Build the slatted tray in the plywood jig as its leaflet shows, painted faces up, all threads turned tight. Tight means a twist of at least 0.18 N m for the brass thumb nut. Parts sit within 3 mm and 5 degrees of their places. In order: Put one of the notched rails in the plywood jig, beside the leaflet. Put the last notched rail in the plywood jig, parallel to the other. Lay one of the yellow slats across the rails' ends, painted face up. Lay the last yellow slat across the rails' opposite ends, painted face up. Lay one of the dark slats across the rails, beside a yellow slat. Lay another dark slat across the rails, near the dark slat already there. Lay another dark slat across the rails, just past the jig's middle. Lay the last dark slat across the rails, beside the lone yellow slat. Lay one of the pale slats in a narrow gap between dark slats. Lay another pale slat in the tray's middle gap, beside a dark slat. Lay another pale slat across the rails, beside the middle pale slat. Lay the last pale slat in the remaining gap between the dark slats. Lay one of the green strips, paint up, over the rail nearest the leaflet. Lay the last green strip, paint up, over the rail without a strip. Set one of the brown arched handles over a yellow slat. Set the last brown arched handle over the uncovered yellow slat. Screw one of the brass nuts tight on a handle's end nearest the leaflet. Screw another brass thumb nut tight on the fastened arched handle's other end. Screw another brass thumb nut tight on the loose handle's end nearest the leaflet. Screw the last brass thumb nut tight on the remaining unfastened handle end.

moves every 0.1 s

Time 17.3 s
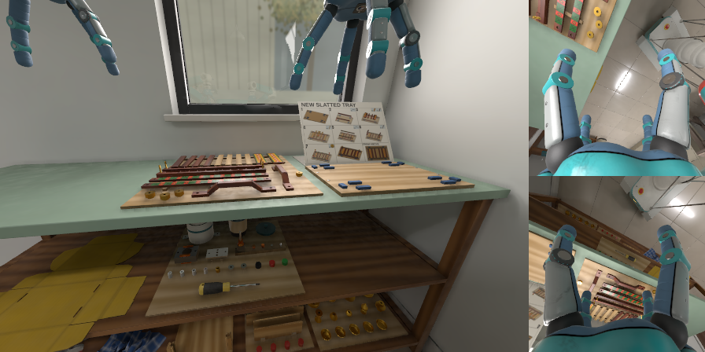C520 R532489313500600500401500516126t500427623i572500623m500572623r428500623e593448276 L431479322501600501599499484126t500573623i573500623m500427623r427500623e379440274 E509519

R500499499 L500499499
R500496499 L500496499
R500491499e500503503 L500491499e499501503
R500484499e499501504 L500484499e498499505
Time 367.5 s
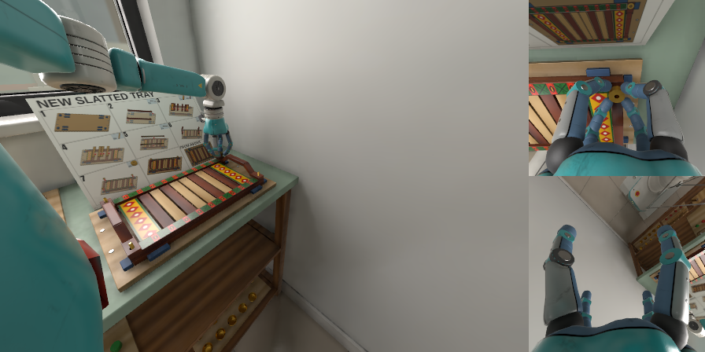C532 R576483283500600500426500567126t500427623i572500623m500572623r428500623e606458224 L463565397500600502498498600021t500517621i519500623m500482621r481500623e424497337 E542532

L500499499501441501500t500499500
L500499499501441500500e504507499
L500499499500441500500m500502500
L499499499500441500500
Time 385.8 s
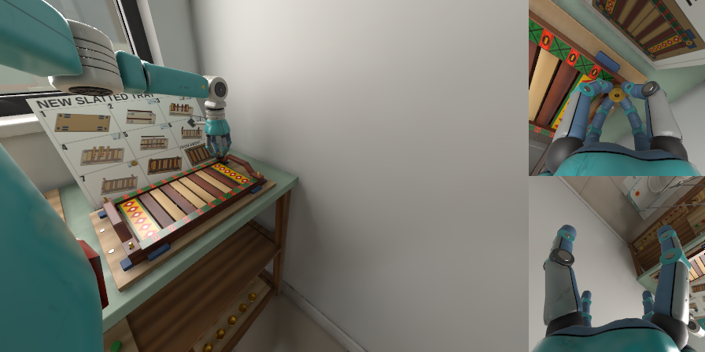C532 R576483283500600500426500567126t500427623i572500623m500572623r428500623e606458224 L464566397498600500435499576016t500517623i516500623m500487622r487500623e426498337 E542532

L500499500500554500500t500477486i468501478m500527481r529501480
L500499500500555500500i468501478r528501480
L500499501500555499500i468501478r528501480
L500499501500554499500
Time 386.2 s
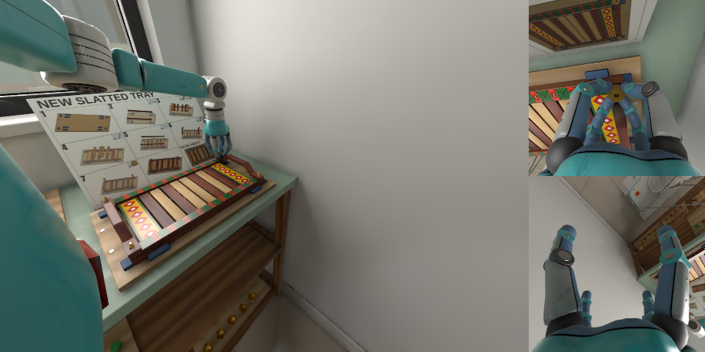C532 R576483283500600500426500567126t500427623i572500623m500572623r428500623e606458224 L463566397499600502519498598016t500516623i516500623m500487622r487500622e424496337 E542532

L500499501500554499500
L501499502499555499500i468501478m501527482r528501481
L501499502499555499500i468501477m501527481r528501480
L501499502500555499500i468501478m501527481r528501481e501502500
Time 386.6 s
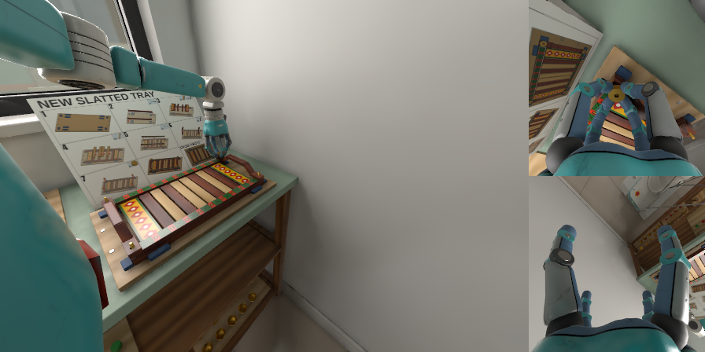C532 R576483283500600500426500567126t500427623i572500623m500572623r428500623e606458224 L463566397501600501584499554016t500516623i516500623m500487622r487500622e424495337 E542532

L502499502500555499500i468501478m501528481r528501481
L502499502500554499500i468501478m501528481r528501481
L502499502500554499500i468501478m502528481r529502480
L502499501500555499500i469502478m502528481r529502480
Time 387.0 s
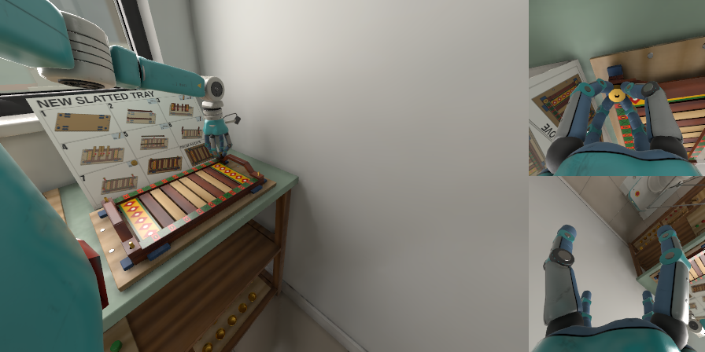C532 R576483283500600500426500567126t500427623i572500623m500572623r428500623e606458224 L463566397502600500599498488016t500516623i516500623m500487622r486500623e424495337 E542532

L503498501500555499500i469502478m502527481r529502480
L503498501499555499500i469502478m502527481r529502480
L503498501499554499500i469502478m502527481r529502480
L503499500499554499500i469502478m502527481r529502480
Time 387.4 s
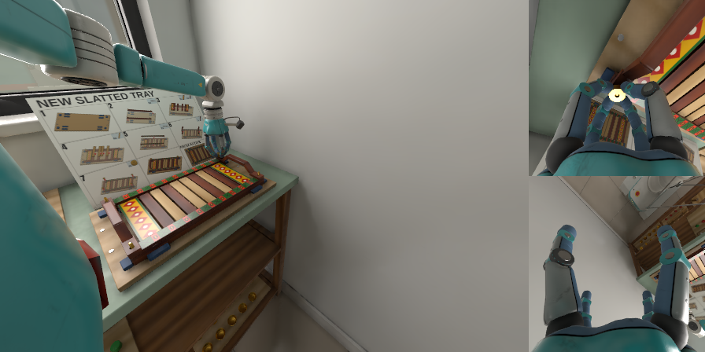C532 R576483283500600500426500567126t500427623i572500623m500572623r428500623e606458224 L463566397501600498552498414016t500516623i516500623m500487622r487500623e425494338 E542532

L503499500500555499500i469502478m502527481r529502480
L503498500500555499500i469502478m502527481r528502480
L502498499499555499500i469502477m502527481r528502480
L502499499499551500500i469502477m502527481r528502480
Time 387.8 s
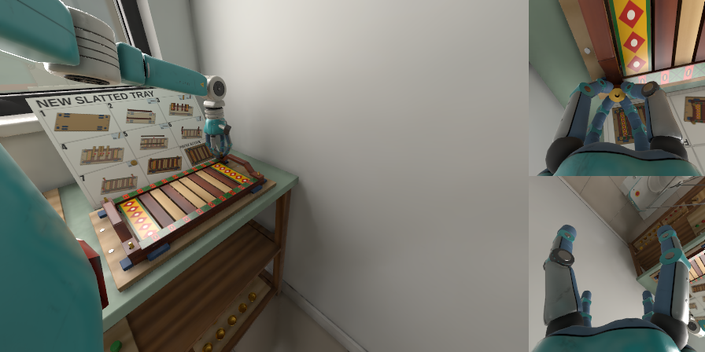C532 R576483283500600500426500567126t500427623i572500623m500572623r428500623e606458224 L463566397501600498484498401016t500516623i516500623m500487622r487500623e427493338 E542532

L501499499500532500500i468502477m502527481r528502480
L500498499500512500500t501477486i468502478m503526482r528502481
Lt501477486i468502478m503526482r528503481
Lt501477486i468502478m503526482r528503481
Lt500482490i475502484m502521487r522502486
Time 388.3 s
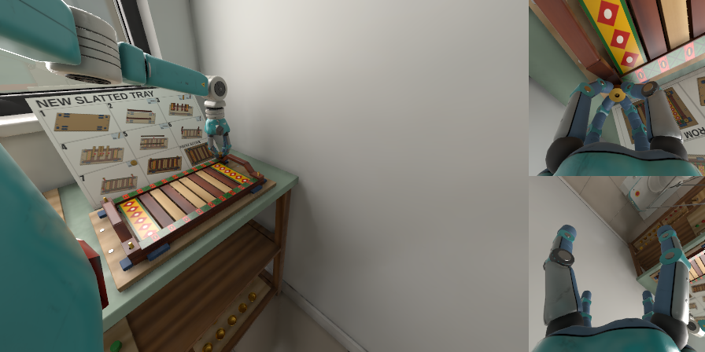C532 R576483283500600500426500567126t500427623i572500623m500572623r428500623e606458224 L463566397499600498457498410016t500516623i516500623m500487622r487500623e427493339 E542532

L500499499500497500500t500494497i491501496m501508496r508501496
L500499499500493500500t500501500i501500500m500499500r499500500
L500499499500484500500t500502500i502500500m500498500r498500500
L500499499501474500500t500503500i503500500m500497500r498500500
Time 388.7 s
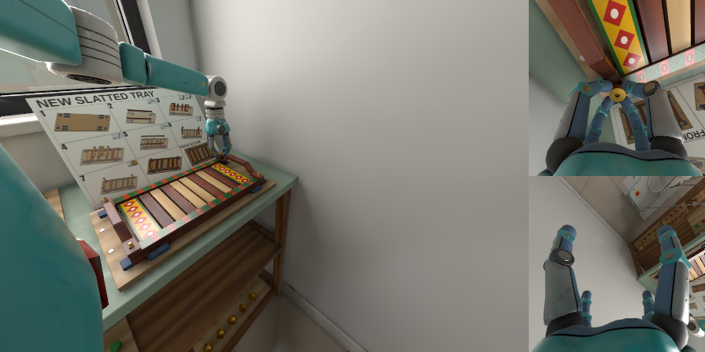C532 R576483283500600500426500567126t500427623i572500623m500572623r428500623e606458224 L464566397500600497468497405021t500519623i518500623m500485623r484500623e427493339 E542532

L500499499501460500500t500503500i504500500m500497500r497500500
L500498499501449500500i503500500m500497500r498500499
L499498499501443500500t500500499e496504498
L499498498501442500500
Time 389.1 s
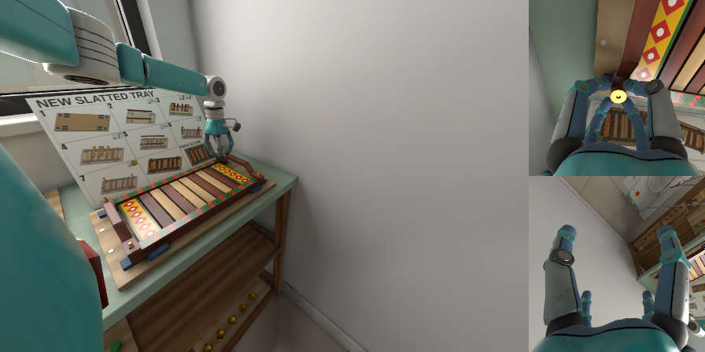C532 R576483283500600500426500567126t500427623i572500623m500572623r428500623e606458224 L464566397501600498536498407026t500521623i521500623m500482623r481500623e426494338 E542532

L499499498500442500500
L499498499501441501500
L499498499501441501500m500499500
L500498499501441500500t500501501m500498500r498500501
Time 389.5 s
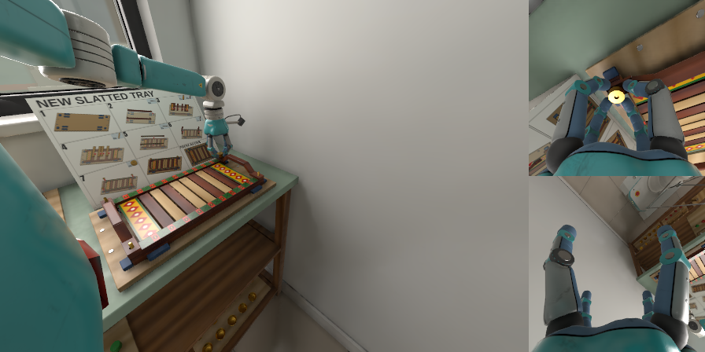C532 R576483283500600500426500567126t500427623i572500623m500572623r428500623e606458224 L464565397502600500594498466026t500521622i521500623m500481623r481500623e424495337 E542532

L500498499501442500500
L499499499500442500500m500498500r498500500
L499499499500441500500
L500499499501441501500r499500500
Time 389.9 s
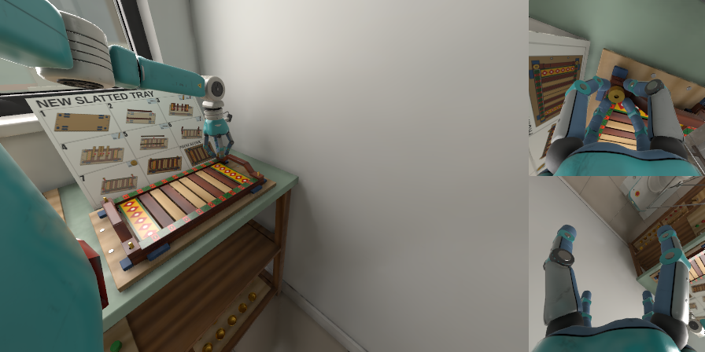C532 R576483283500600500426500567126t500427623i572500623m500572623r428500623e606458224 L464566397502600501587498549029t500522623i521500623m500479623r479500623e423495337 E542532

L500498499501441501500e500504498
L500498499501442500500
L499499499501442500500
L500499500500441501500
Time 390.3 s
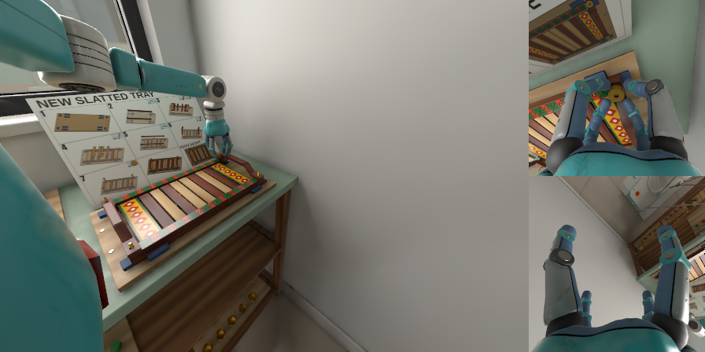C532 R576483283500600500426500567126t500427623i572500623m500572623r428500623e606458224 L464566397500600502519498598029t500522623i521500623m500479623r479500623e424496337 E542532

L500499500500441500500
L500498500501442500500
L499498499501442501500
L499498499501441501500
